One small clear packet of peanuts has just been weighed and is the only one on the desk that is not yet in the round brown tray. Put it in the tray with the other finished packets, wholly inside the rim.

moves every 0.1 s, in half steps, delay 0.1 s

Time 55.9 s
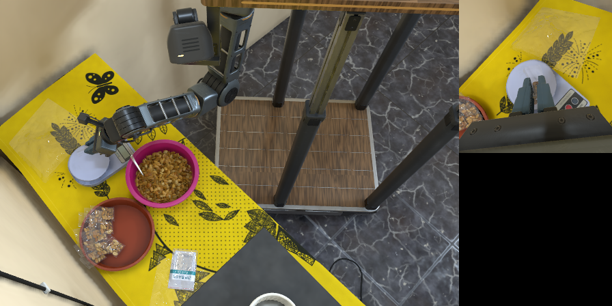C566 R405807385435576501501500600012e503804438

hold
hold
R501496501
hold
hold
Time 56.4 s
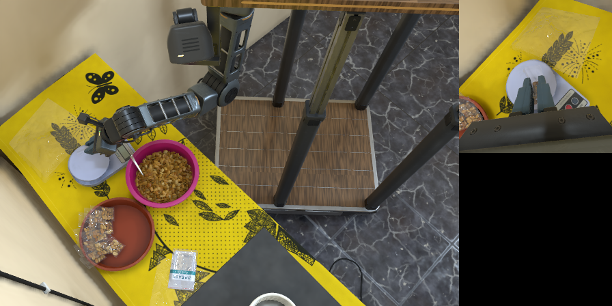C566 R405807385435576501501500600012e503804438

hold
hold
hold
hold
hold
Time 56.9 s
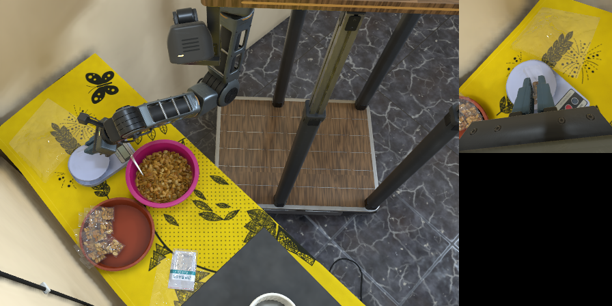C566 R404807385435576501501500600012e503804438

hold
hold
hold
hold
hold
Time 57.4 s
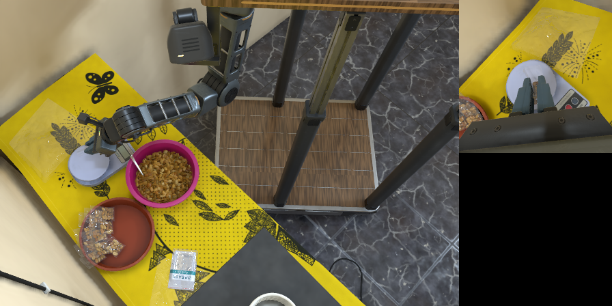C566 R405807385435576501501500600012e503804438

hold
hold
hold
hold
hold
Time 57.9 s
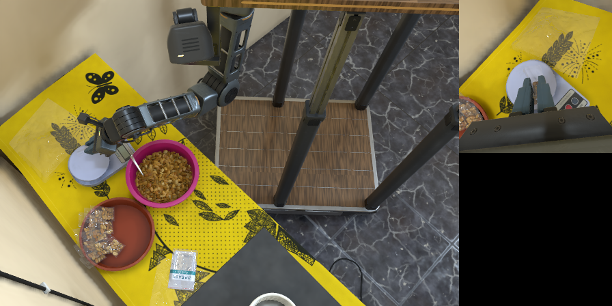C566 R405807385435576501501500600012e503804438

hold
hold
hold
hold
hold
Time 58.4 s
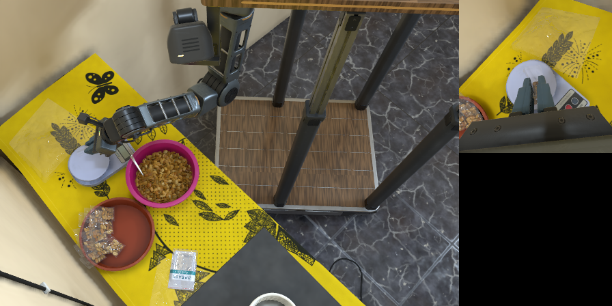C566 R405807385435576501501500600012e503804438

hold
hold
hold
hold
hold
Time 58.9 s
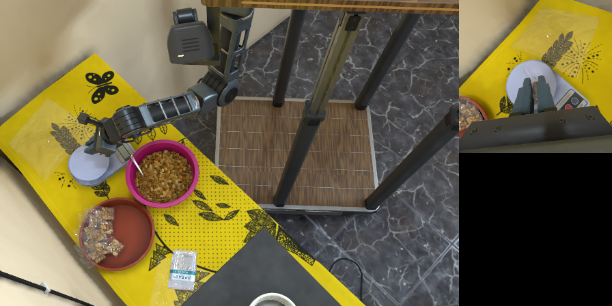C566 R405807385435576501501500600012e503804438

hold
hold
hold
hold
hold
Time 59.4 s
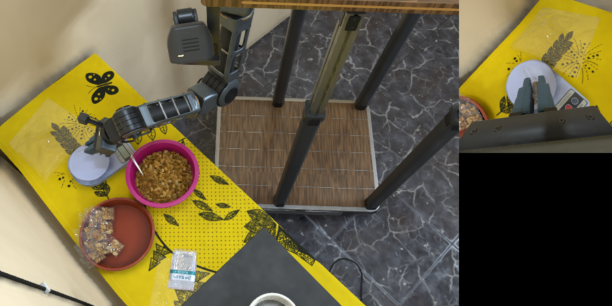C566 R405807385435576501501500600012e503804438

hold
hold
hold
hold
hold
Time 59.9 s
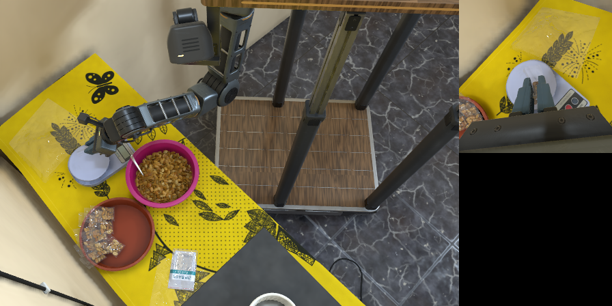C566 R405807385435576501501500600012e503804438

hold
R509494487500502503500
R517492470
R529492448500504503500
R539490429502508504500
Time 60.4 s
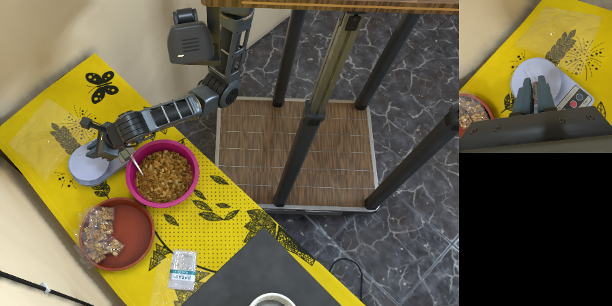C566 R407806380434575502503500600012e503803436

R545490419500510506500
R548492413499510507500
R548498413500510508500
R549502412503512508500
R549506412502512507500
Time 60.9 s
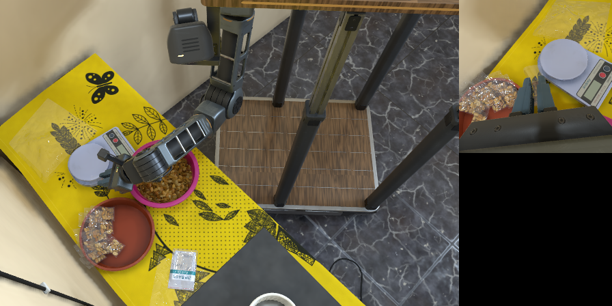C566 R419806357430571509512499599012e506798423

R547512415500512508500
R547524418500514508500
R543534425500512508500
R536544438500508506500
R527552457500504503500
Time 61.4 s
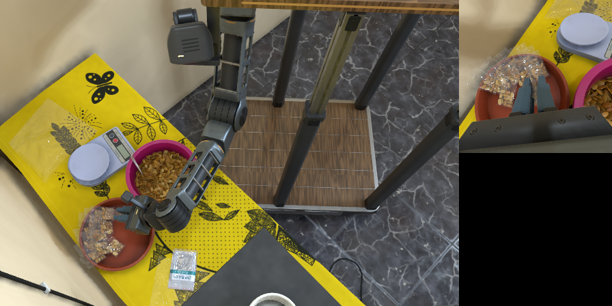C566 R431813334426565519524499597012e508789407

R517548473
R509538487
R504528496
R503518500
hold
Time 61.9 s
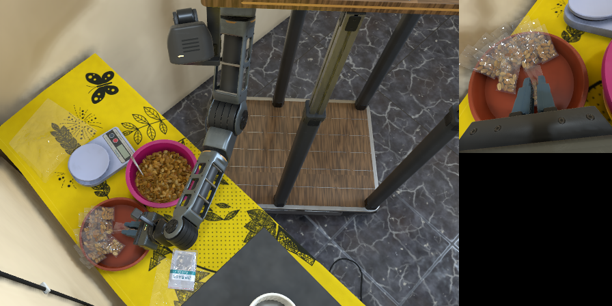C566 R434825328426564520525499597012e508785401

hold
hold
hold
hold
R500496503
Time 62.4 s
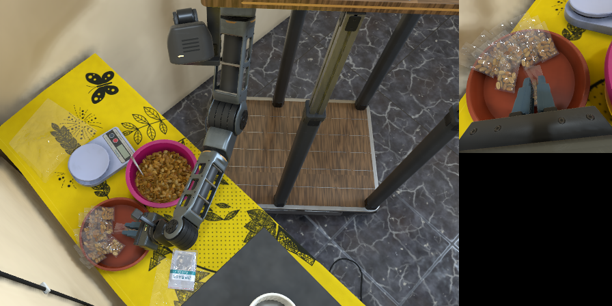C566 R434826328426565519525500597012e508785402

hold
R500496503
hold
hold
hold
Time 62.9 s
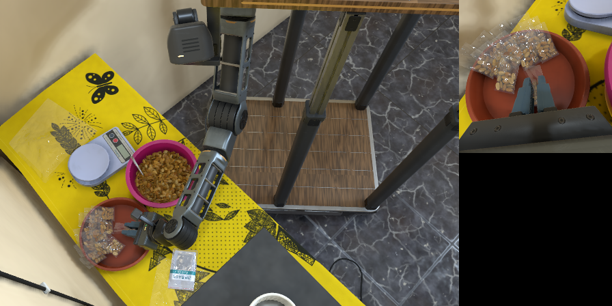C566 R434826328426565519525500597012e508785402

hold
hold
R501496501499502501538
hold
R501496501500500500500
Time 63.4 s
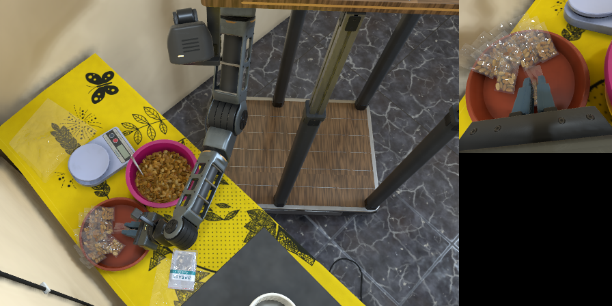C566 R434826328426564520526500597012e508785402

hold
hold
hold
hold
hold
